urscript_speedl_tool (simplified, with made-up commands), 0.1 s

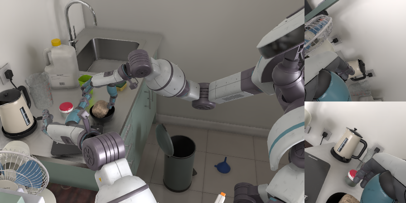R -225 734 942, -30 96 2, -95 -30 8, 75, tips 22 10 153, 30 106 155, 6 105 155. L -264 560 692, -13 0 99, 91 -39 13, 119, tips 21 13 152, 30 -130 154, 6 -130 154. Camera 1599, 0 61 79, 100 0 0

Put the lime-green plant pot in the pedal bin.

right: speedl(in_tool([-0.001, 0.049, -0.163, 0.08, -0.04, 0.13]), a=5)
right: rq_move(94)
right: set_thumb([0.000, 0.000, 0.000])
right: set_index([0.000, 0.000, 0.000])
right: set_middle([0.000, 0.000, 0.000])
left: speedl(in_tool([0.000, 0.000, 0.000, 0.00, 0.00, 0.00]), a=5)
left: rq_move(0)
left: set_thumb([0.000, 0.000, 0.000])
left: set_index([0.000, 0.000, 0.000])
left: set_middle([0.000, 0.000, 0.000])
